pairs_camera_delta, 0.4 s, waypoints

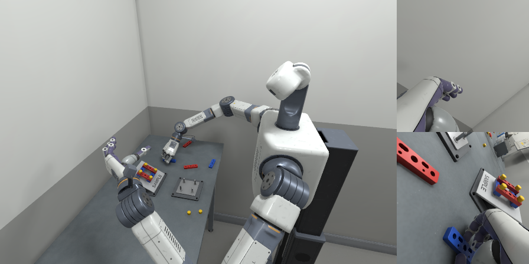R -187 183 1304, -37 78 51, -22 47 -86, 9, tips 17 29 106, 18 63 107, 6 44 73, -9 40 65, -21 39 59. L -218 42 670, 19 -58 79, 97 21 -8, 96, tips 15 12 123, 21 -106 124, 4 -106 125, -13 -107 122, -28 -104 102. Camera 784, 0 -88 -48

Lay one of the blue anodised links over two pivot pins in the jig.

R: position x=+0 y=-18 z=-10 rotation rx=+0.0 ry=-0.4 rz=-0.2 grip=-4 thumb thumb_x=+0 thumb_y=+3 thumb_z=-1 index index_x=+1 index_y=-2 index_z=-1 middle middle_x=+0 middle_y=+0 middle_z=-5 ring ring_x=-1 ring_y=+0 ring_z=-5 little little_x=+1 little_y=+0 little_z=-3 | L: position x=+0 y=+0 z=+0
